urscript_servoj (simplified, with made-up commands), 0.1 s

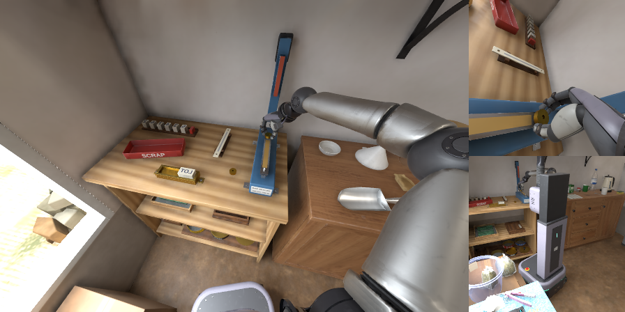R joints 136 42 36 83 -51 -42 -8, 598 -203 900, -1 -1 -100, 90 44 -2, 21, tips 9 22 104, 20 55 105, 5 56 105, -8 36 47. Torso joints 608. Base. Head -7 46. Camera 131 -13 1283, 69 -8 -72, -12 -99 0
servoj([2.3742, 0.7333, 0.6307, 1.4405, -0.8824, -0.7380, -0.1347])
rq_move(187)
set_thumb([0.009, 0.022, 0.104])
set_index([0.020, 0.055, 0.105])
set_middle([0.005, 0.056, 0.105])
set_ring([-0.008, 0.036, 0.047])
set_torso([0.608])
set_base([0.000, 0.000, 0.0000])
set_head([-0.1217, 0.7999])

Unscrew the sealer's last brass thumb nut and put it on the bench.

servoj([2.0772, 0.7485, 0.9708, 1.0810, -0.6165, -1.1473, -0.9884])
rq_move(234)
set_thumb([0.013, 0.033, 0.101])
set_index([0.019, 0.052, 0.104])
set_middle([0.005, 0.049, 0.103])
set_base([0.000, 0.000, -0.0003])
set_head([-0.1229, 0.7993])
